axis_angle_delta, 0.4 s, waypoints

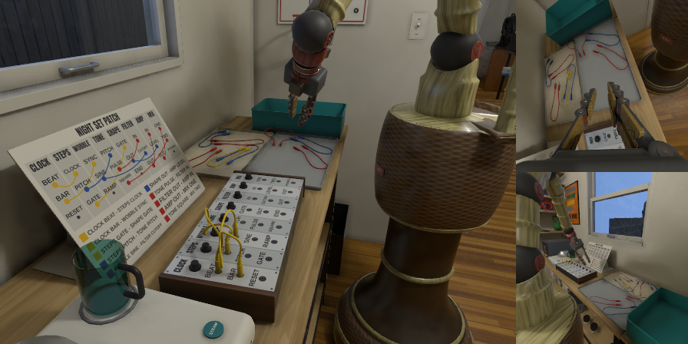R 502 88 1060, -5 -61 -79, -78 52 -35, 24. Base. Camera 687 1012 1318, -7 -90 -42, -100 8 0

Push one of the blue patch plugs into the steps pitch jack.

position: -1.6 -12.0 -1.4; rotation: 0.33 -0.26 -0.91 33.8
base: 0.0 0.0 0.0
